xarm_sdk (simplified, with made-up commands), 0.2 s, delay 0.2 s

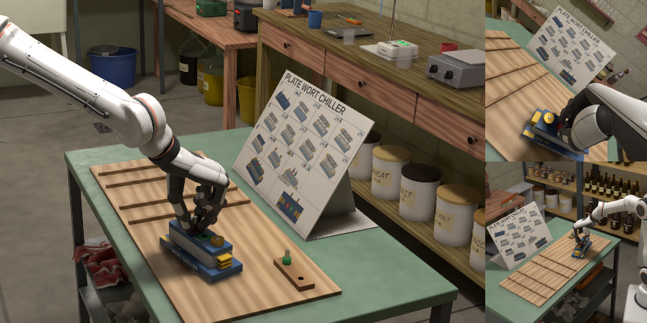R 525 -345 95, 0 1 -100, 98 -21 0, 5, tips 21 52 176, 34 79 178, 8 77 177, -15 61 79, -31 60 72. Base. Camera -363 -1322 806, 66 63 -40, 70 -72 3
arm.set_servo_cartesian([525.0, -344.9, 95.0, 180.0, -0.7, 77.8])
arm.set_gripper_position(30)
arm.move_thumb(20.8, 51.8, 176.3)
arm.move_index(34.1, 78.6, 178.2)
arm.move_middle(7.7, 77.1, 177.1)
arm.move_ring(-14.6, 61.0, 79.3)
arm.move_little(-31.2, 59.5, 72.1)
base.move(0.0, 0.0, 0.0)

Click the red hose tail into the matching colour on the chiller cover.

arm.set_servo_cartesian([522.6, -343.1, 77.1, 180.6, -0.9, 77.8])
arm.set_gripper_position(0)
arm.move_thumb(24.8, 84.8, 162.3)
arm.move_index(30.1, 60.6, 171.2)
arm.move_middle(7.5, 64.5, 170.9)
arm.move_ring(-14.6, 61.1, 79.2)
arm.move_little(-30.3, 59.1, 72.5)
base.move(0.1, 0.0, 0.0)
